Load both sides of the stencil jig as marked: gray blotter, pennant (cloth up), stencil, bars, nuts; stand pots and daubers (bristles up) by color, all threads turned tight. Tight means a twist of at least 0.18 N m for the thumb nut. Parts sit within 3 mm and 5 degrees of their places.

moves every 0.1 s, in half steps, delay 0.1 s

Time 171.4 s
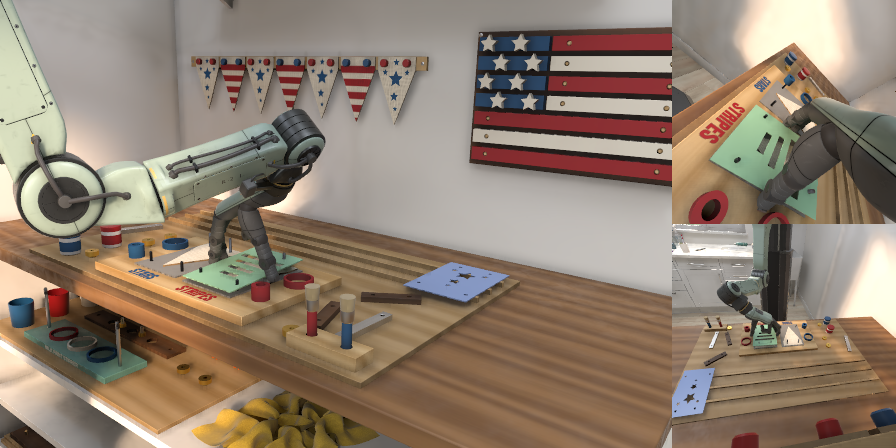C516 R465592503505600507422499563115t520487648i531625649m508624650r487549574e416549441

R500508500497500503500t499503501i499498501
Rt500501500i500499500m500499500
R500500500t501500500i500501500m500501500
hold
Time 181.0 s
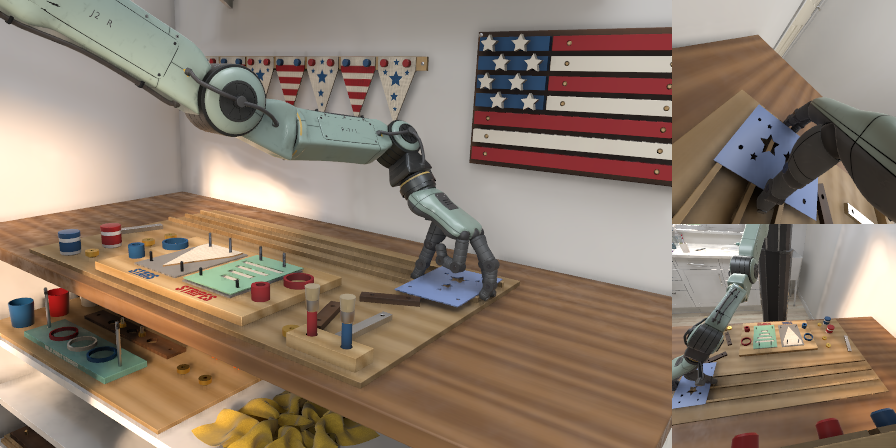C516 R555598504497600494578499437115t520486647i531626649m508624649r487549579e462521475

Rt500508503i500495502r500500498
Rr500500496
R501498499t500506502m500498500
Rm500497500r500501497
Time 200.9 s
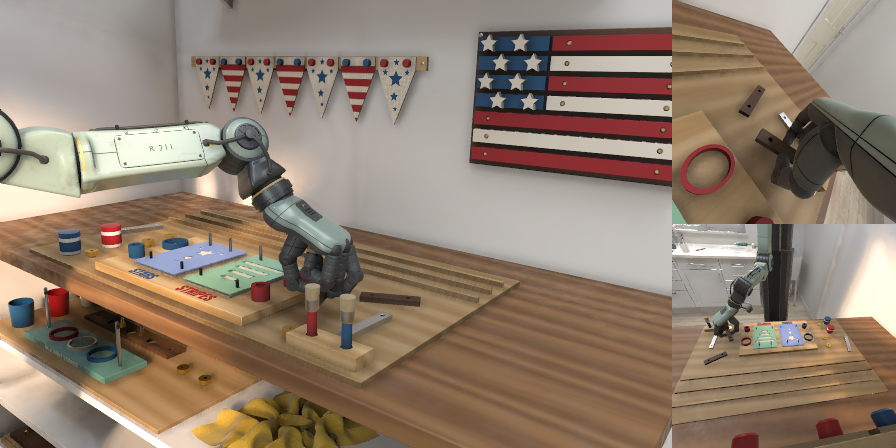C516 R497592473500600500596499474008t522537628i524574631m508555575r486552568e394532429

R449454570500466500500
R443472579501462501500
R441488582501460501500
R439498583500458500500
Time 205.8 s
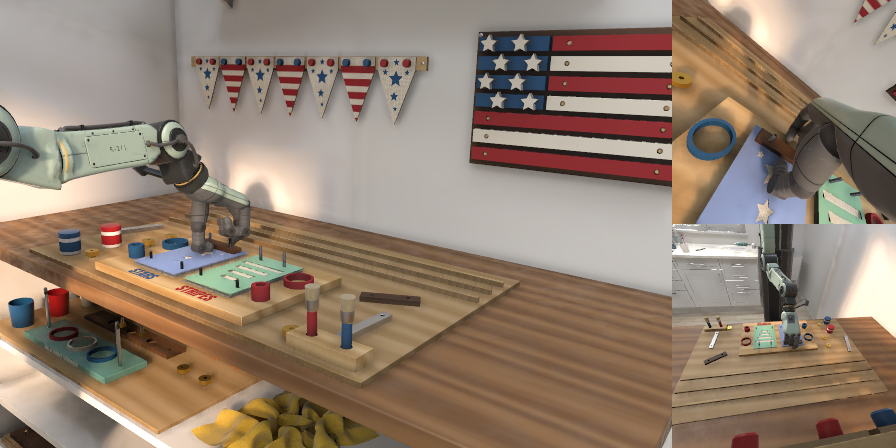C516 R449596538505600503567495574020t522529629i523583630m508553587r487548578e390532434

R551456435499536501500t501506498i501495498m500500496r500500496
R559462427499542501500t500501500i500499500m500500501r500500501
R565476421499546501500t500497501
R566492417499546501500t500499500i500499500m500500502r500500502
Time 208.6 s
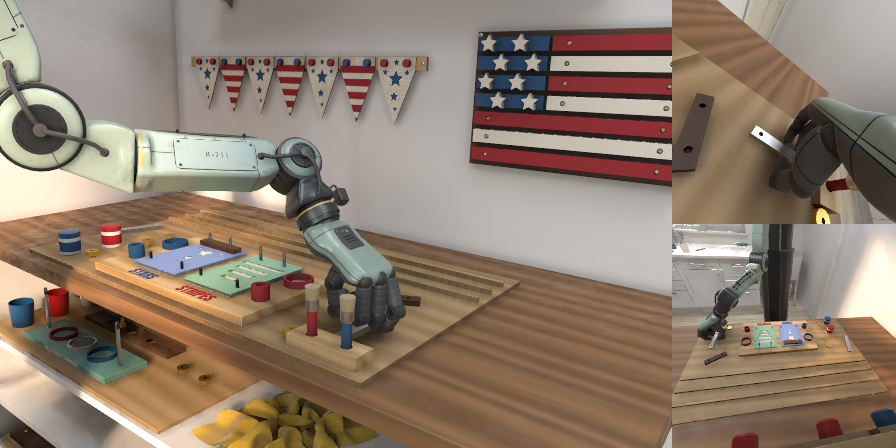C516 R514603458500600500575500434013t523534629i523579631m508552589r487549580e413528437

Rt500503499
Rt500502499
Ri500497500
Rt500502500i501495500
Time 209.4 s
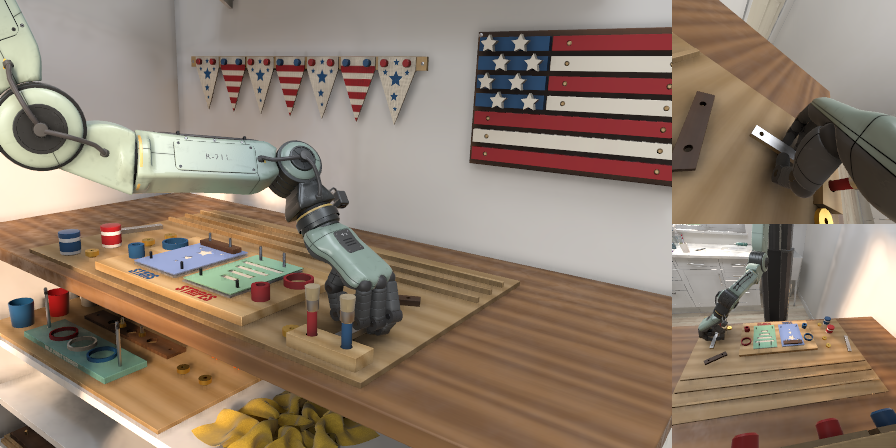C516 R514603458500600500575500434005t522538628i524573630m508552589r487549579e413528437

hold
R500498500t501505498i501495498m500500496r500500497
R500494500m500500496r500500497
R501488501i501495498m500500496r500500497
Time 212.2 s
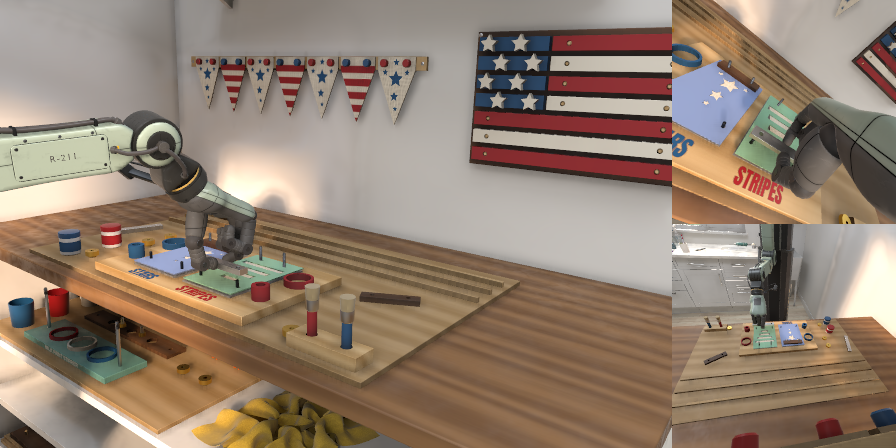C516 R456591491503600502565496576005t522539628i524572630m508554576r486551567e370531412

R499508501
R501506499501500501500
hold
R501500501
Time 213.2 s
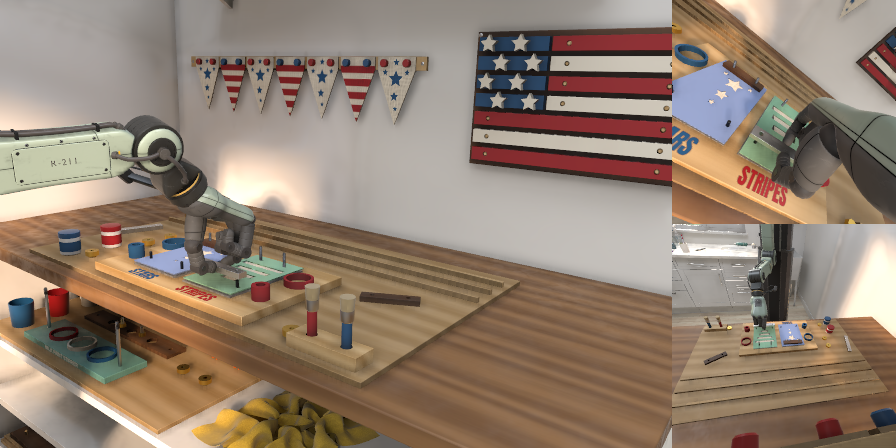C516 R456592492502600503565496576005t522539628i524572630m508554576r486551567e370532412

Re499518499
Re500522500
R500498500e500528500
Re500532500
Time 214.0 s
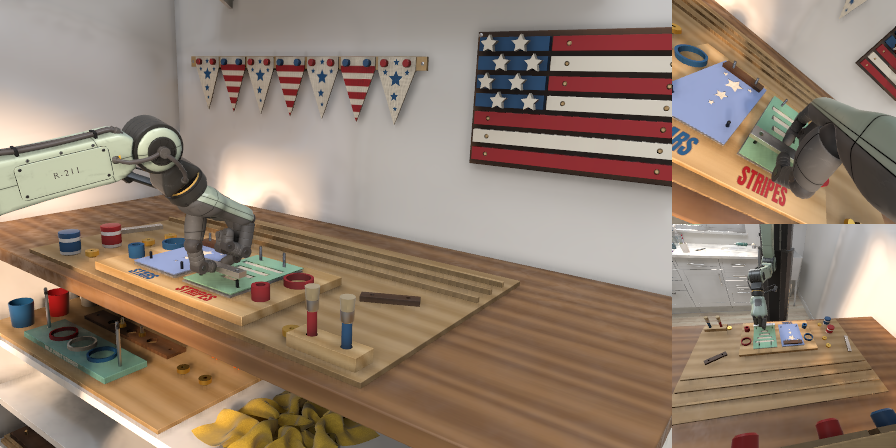C516 R456592492502600503565496576005t522539628i524572630m508554576r486551567e370545412

Re506542506
Re506542506
Re509542506
Re509542506
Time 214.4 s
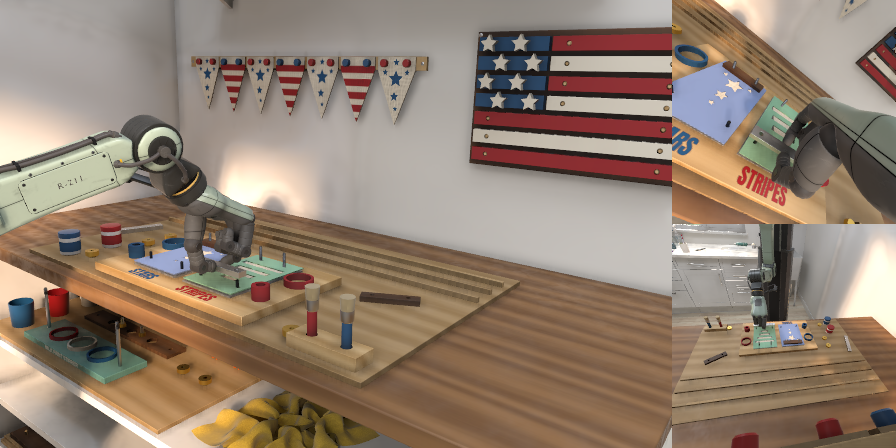C516 R456592491502600503565496576005t522539628i524572630m508554576r486551567e372554413

Re510542507
Re511542508
Re513542510
Re513542510
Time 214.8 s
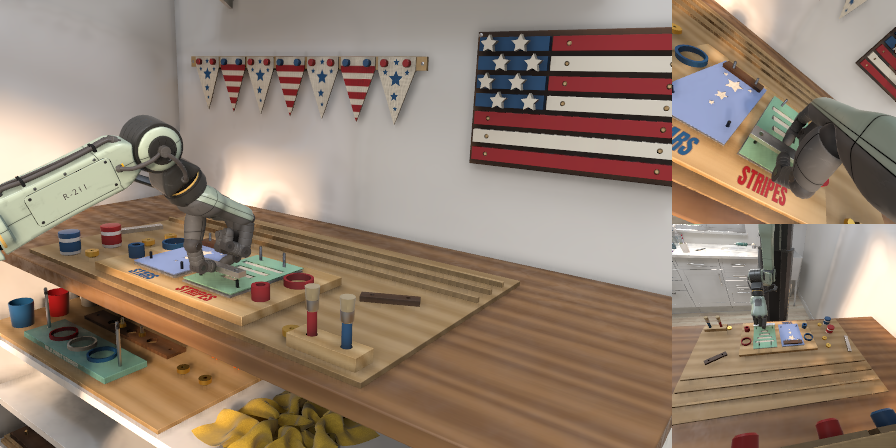C516 R456592491502600503565496576005t522539628i524572630m508554576r486551567e374564415

R500502500e511538508
Re511530508
Re510524507
Re509518506
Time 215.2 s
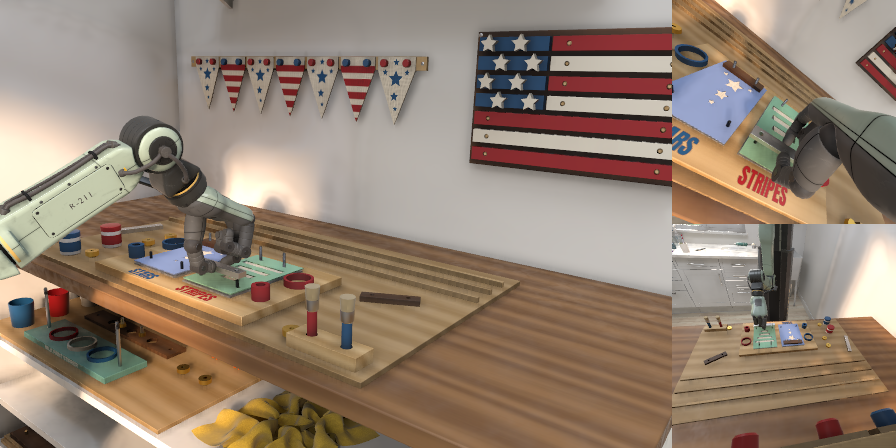C516 R456592492502600503565496576005t522539628i524572630m508554576r486551567e376571416

hold
Rt501505499e503508503
hold
hold
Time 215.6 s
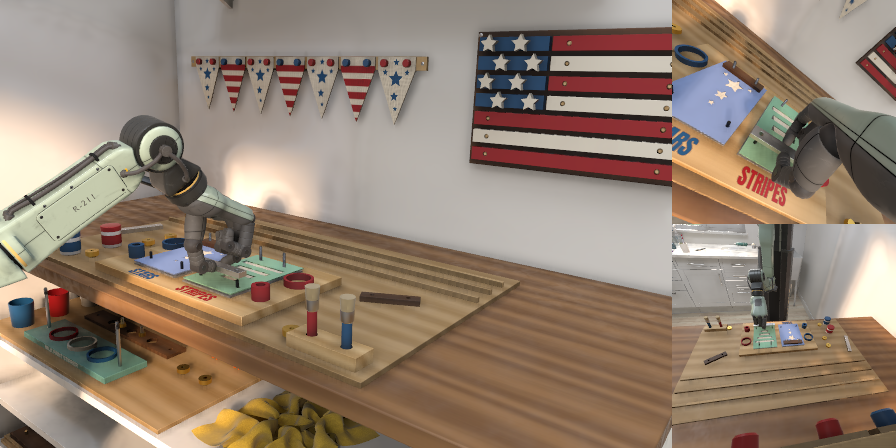C516 R456592492502600503565496576005t522539628i524572630m508554576r486551567e377573417

hold
hold
R501504499503500494500
R500504497507502490500
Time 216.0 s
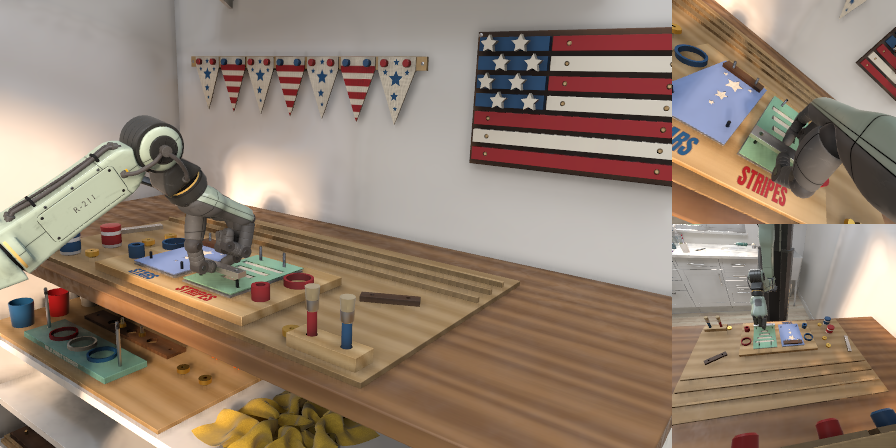C516 R456592492504600504565495576005t523539628i524572630m508554576r486551567e376572416

R500502497
R499502499
R500504500
R500506500
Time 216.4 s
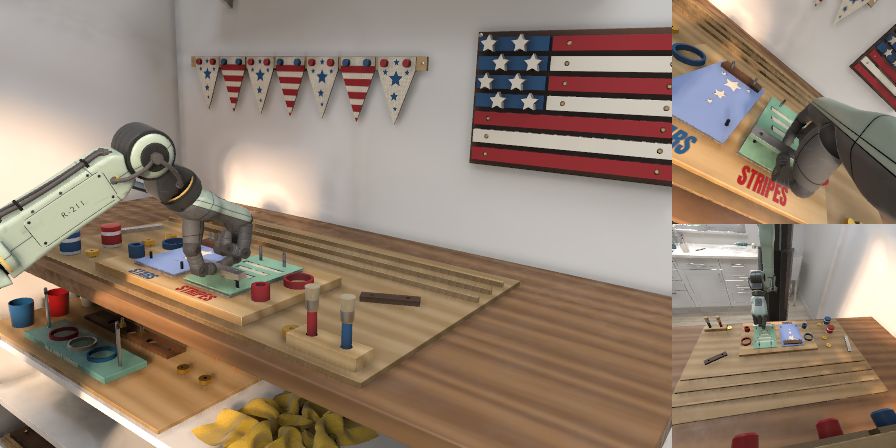C516 R456593491506600506565491575005t523539628i524572630m508554576r486551567e373572414

R500510500
R500514500
hold
R500504500
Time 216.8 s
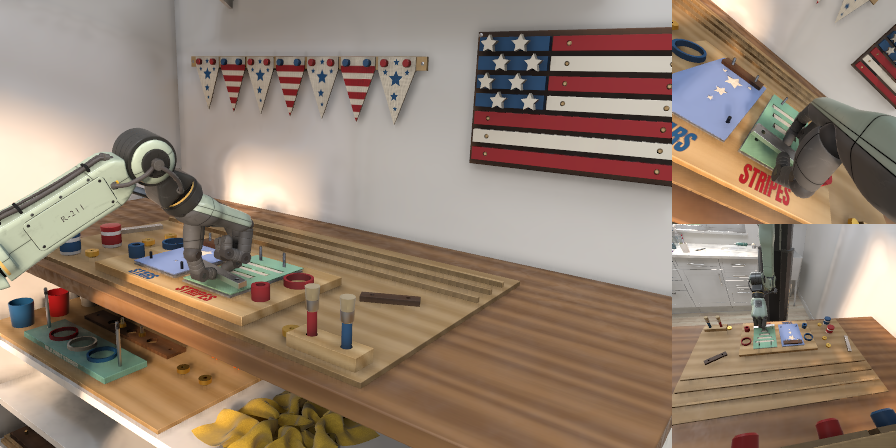C516 R456595491506600506565491575005t523539628i524572630m508554576r486551567e373572414

hold
hold
R500504500
R500508500t501503499
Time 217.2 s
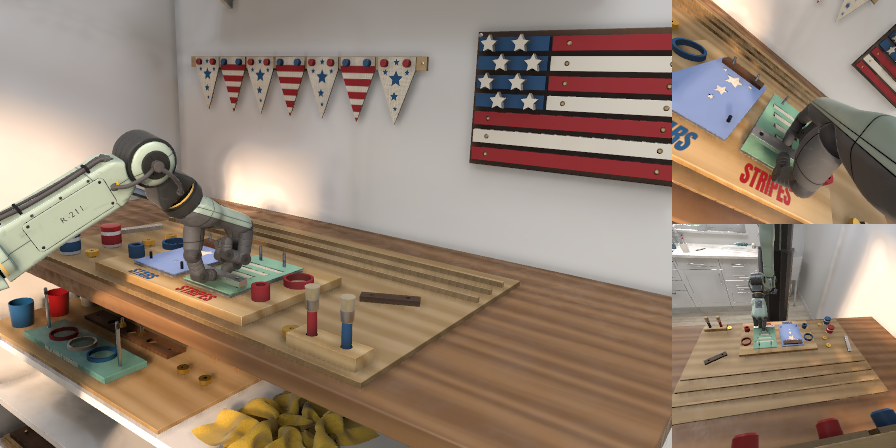C516 R456595491506600506565491575005t522539628i524572630m508554576r486551567e372572414

R500508500t500501499i500498499
Rt500499500i500501500
hold
Rt500499500i500501500
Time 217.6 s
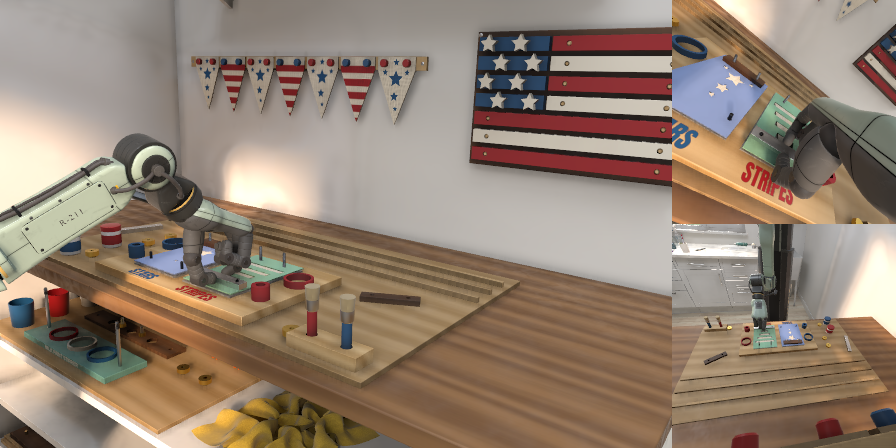C516 R456596491506600506565491575007t522538628i524573631m508554576r486551567e372572414

Rt500499500i500501500
Rt500497500i499503499
Rt500492501i499507499m500499504r500499504
Rt500494501i499506500m500498508r500498506
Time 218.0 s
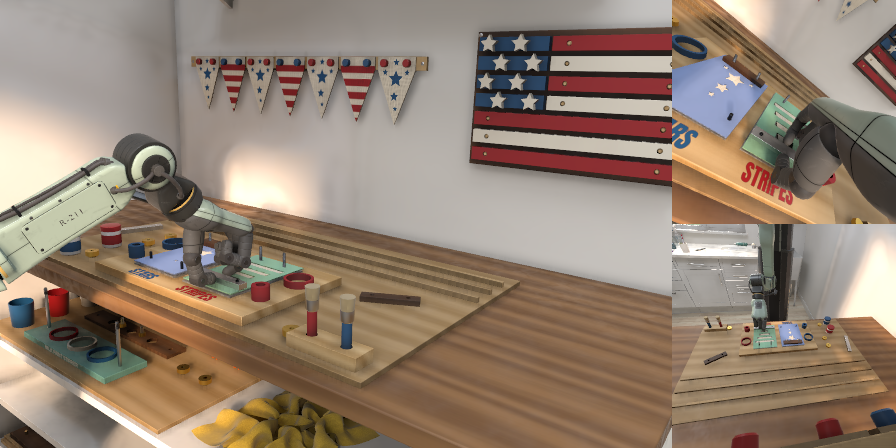C516 R456596491506600506565491575012t522534628i524577630m508554577r486551568e372572414

Rt500496501m500498509r500499506
R507496498500498500500t500497500i500502500m500500507r500499507
R530482498500494500500t500497500i500502500m500500505r500499506
R555468498499488501500t500499500m500500504r500499505
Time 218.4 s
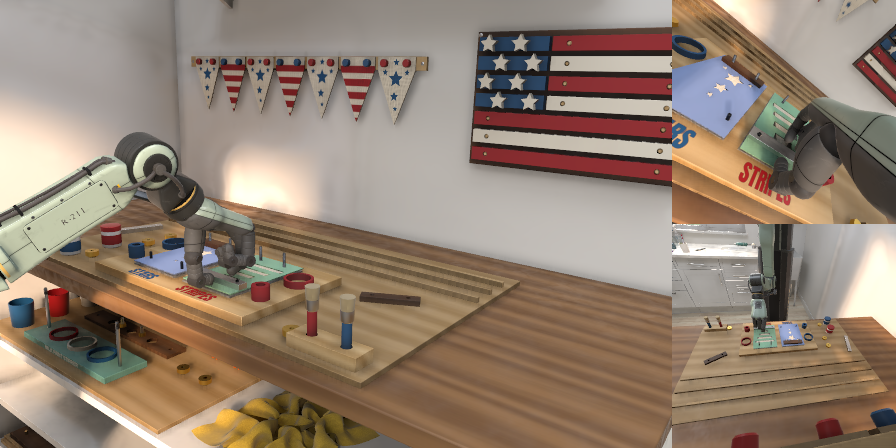C516 R459595491506600506564491576018t522529629i523581630m508552587r487549577e374572416

R573460496497484503500t500501500
R585460496497484503500
R590474496497482500500
R595488494497480500500
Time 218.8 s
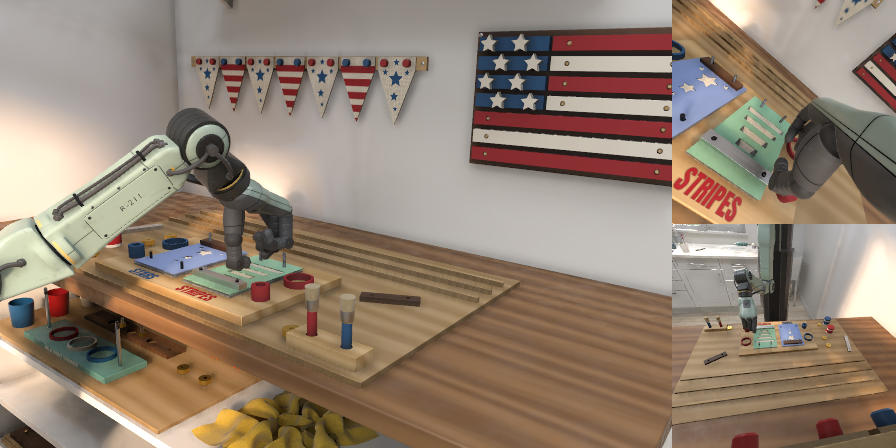C516 R477587490504600505554493584018t522530629i523582630m508552589r487549579e394572427

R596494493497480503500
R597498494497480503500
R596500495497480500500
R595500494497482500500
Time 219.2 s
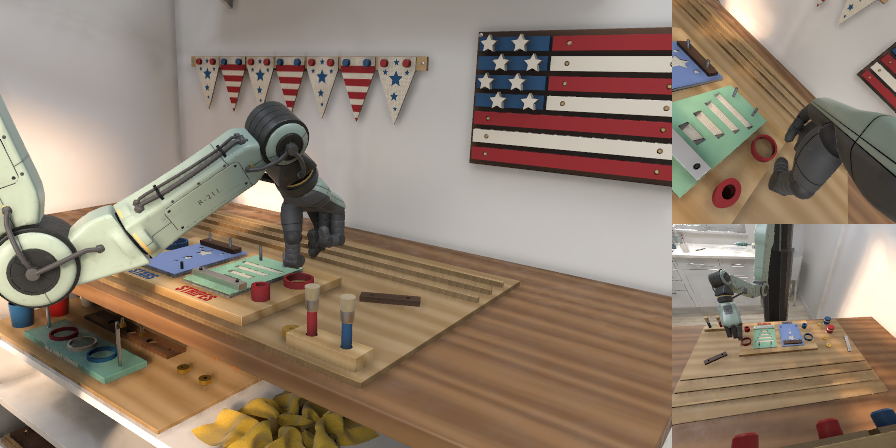C516 R498587489501600503539496592018t522530629i523582630m508552589r487549579e416567433

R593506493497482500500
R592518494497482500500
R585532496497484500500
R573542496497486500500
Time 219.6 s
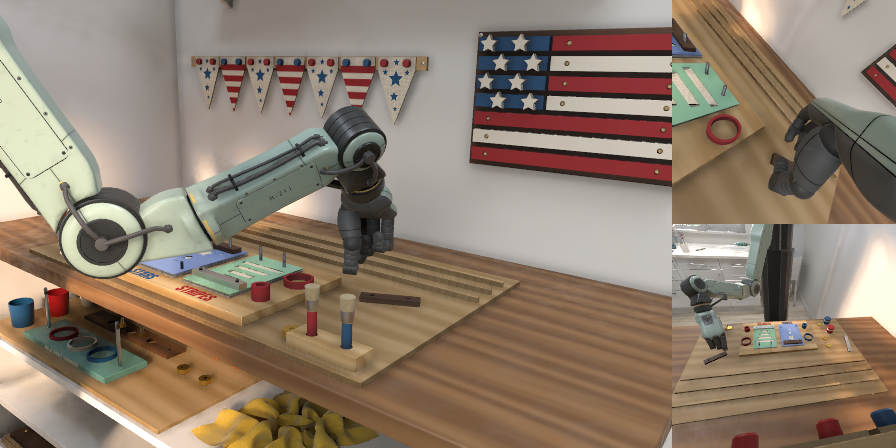C516 R518591488499600501526499596018t522530629i523582630m508552589r487549579e436558436

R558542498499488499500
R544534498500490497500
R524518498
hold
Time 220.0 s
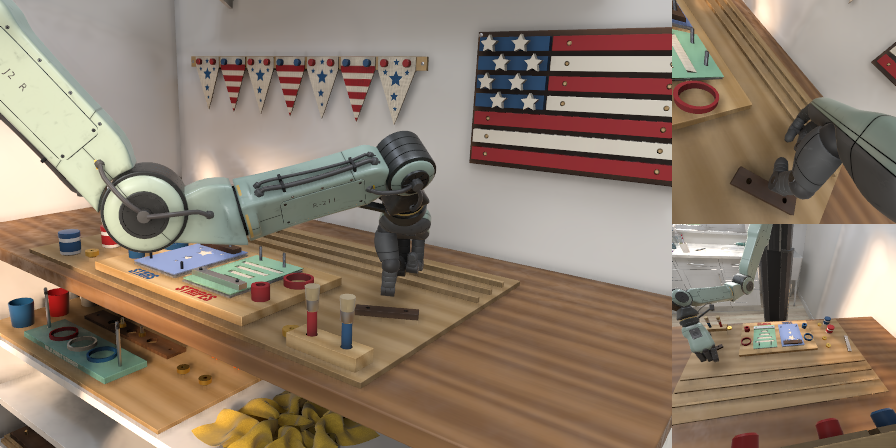C516 R528598487499600501519500598018t522530629i523582630m508552589r487549579e445552437

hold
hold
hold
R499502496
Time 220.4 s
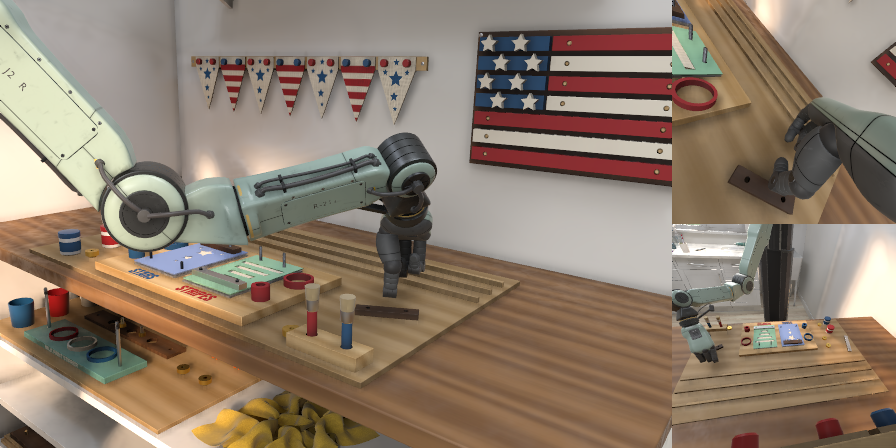C516 R528598487500600501519499598018t522530629i523582630m508552589r487549579e444552437

R494502472
R489500445497498500500
R488500435
R489500442500498500500
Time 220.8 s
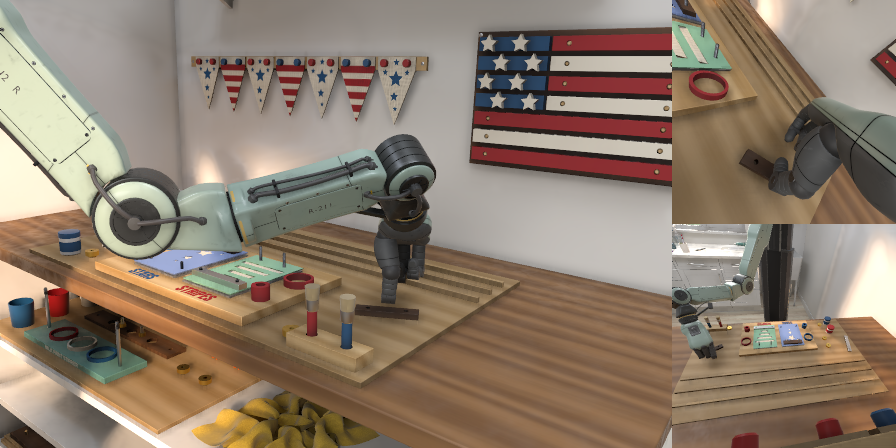C516 R526598478500600499519500598018t522530629i523582630m508552589r487549579e442554432

R492502468
hold
R500500500
hold
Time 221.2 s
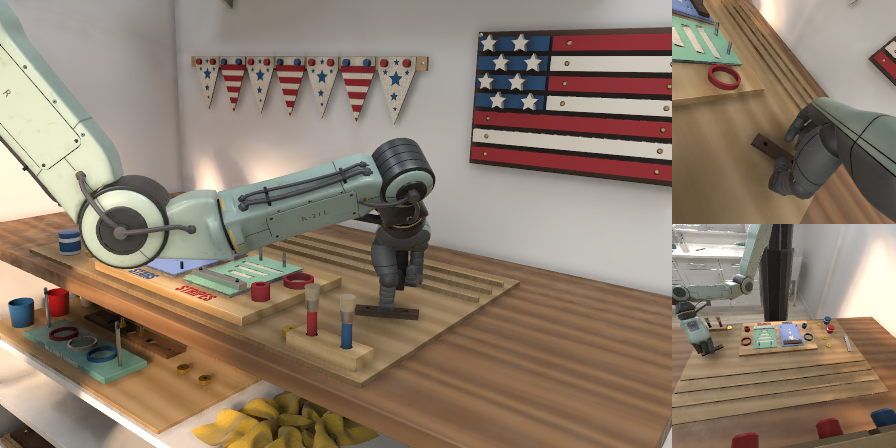C516 R525598473501600500518500598018t522530629i523582630m508552589r487549579e441555430

R500502500
R500510500
R500518500
R500522500
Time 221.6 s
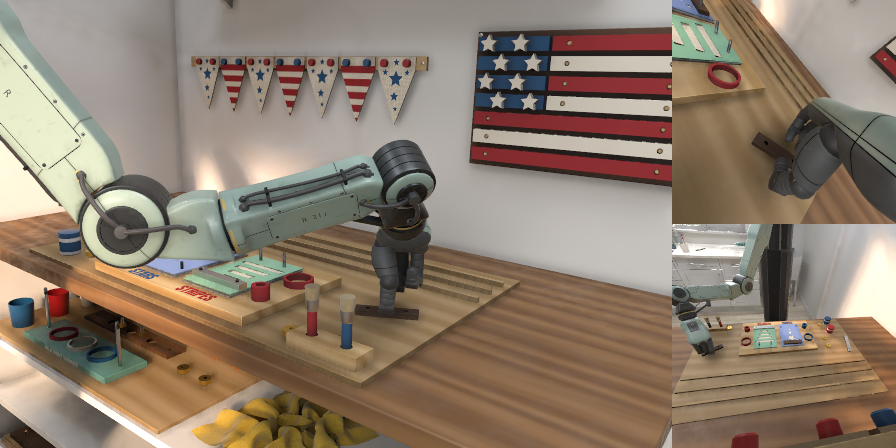C516 R526600473500600500518500598018t522530629i523582630m508552589r487549579e441555430

R501520499500498500500t500502500i500499500
R501514499t500505500i500495500
R500506500
Ri500496500
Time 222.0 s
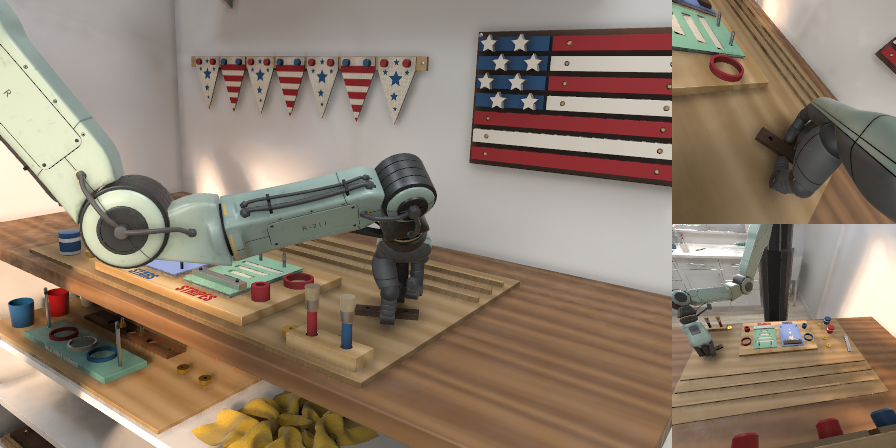C516 R526603473500600500517500599012t522534629i523578630m508552589r487549579e441555430

R500502500i500496501
Rt500501500i501496501
Rt500502500i501495501
Rt500499500i500499500
Rt500501499i500499499m500500499r500500499
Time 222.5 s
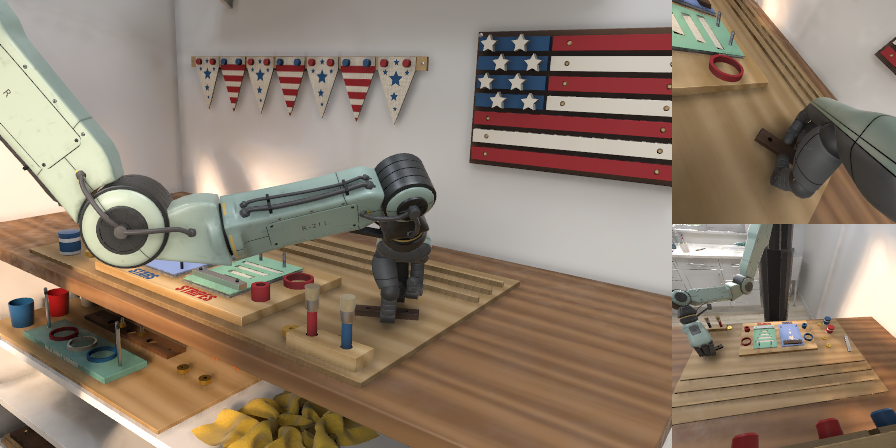C516 R526603473500600500517500599008t522536629i524574631m508552589r487549579e441555430

Rt500504498i500497498m500500497r500500497
Rt501506498i501495498m500500496r500500496
R500498500m500500496
R500494500t501505498i501495498m500500496r500500497
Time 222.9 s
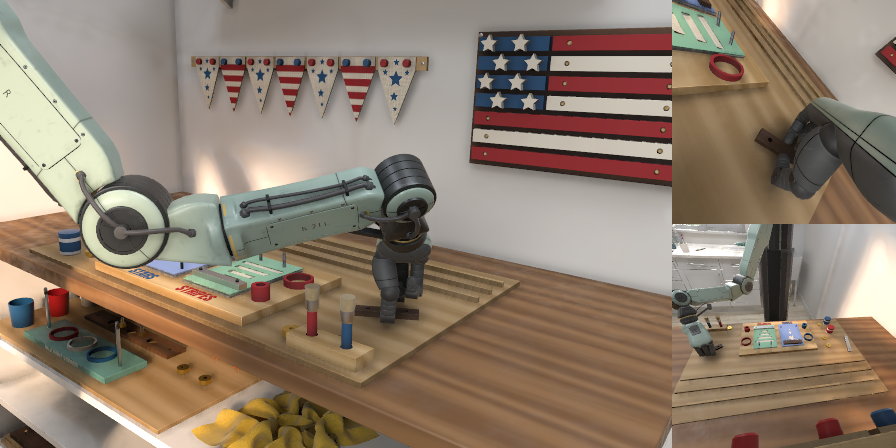C516 R526603473500600500517500599007t522537628i524573630m508552586r487549576e441555430

R500488500i501494498m500500496r500500497
R500482500m500500496r500500497
R500478500m500500496r500501497
R500478500
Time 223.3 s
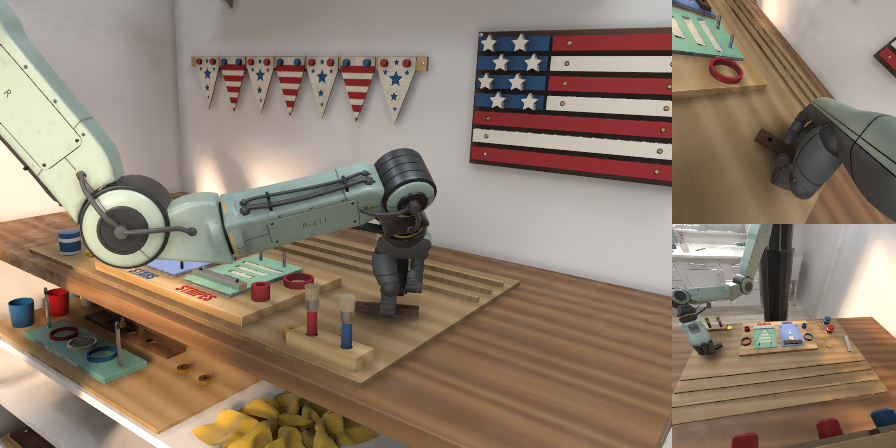C516 R526600473501600500517500599007t523537628i524573630m508552581r487549572e441555430

R500486500m500501497r500501497
R500494500
Rm500501498r500501497
hold
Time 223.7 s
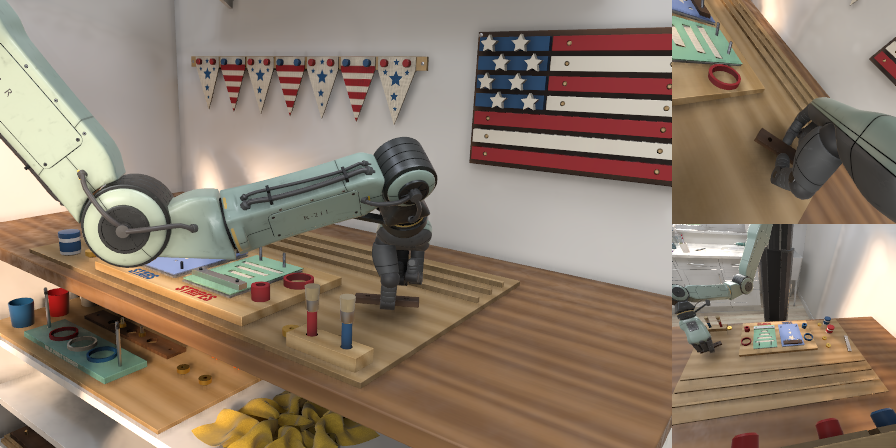C516 R526598473500600500517500599007t523537628i524573630m508553577r487550569e441555430

R497498503
R483480514500506500500
R469460529500510500500
R455444540500514500500
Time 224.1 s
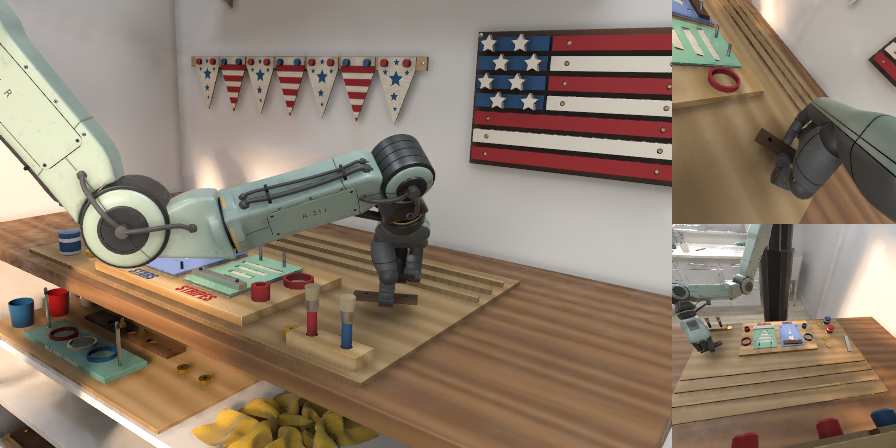C516 R523595475500600500520500598007t523537628i524573630m508553576r487551567e438557431

R444438549501516501500
R435454556501520501500
R429474565501522501500
R425488569500524500500
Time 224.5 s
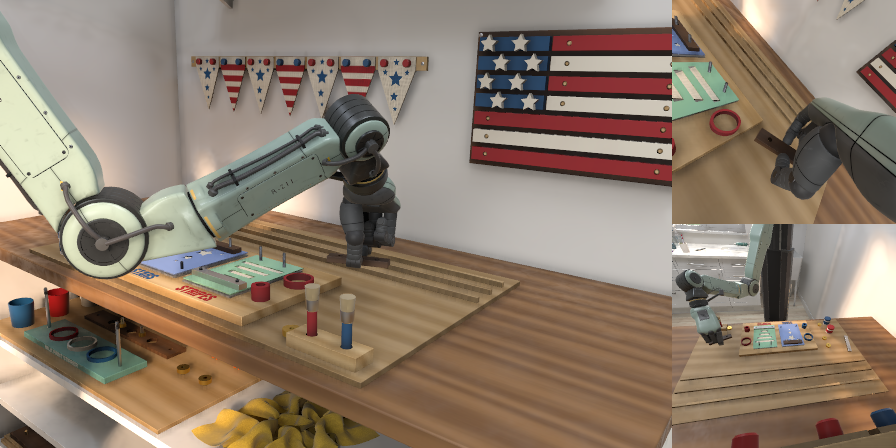C516 R510584486501600500533499594007t523537628i524573630m508553576r487551567e427562435

R422496569500524500500
R422502569501524501500
R423504568501524501500
R423510568500522500500
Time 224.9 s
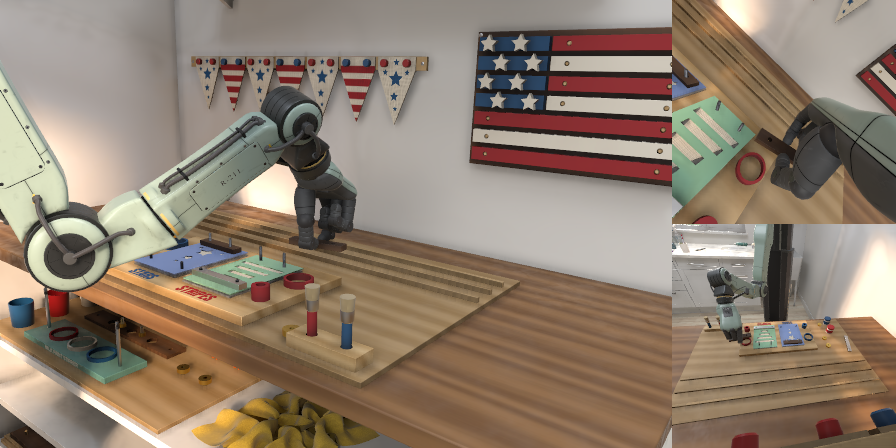C516 R493583502500600500550499586007t523537628i524573630m508553576r487551567e413567438

R426518565501522499500
R439520555503518500500
R453518540501514501500
R475512523
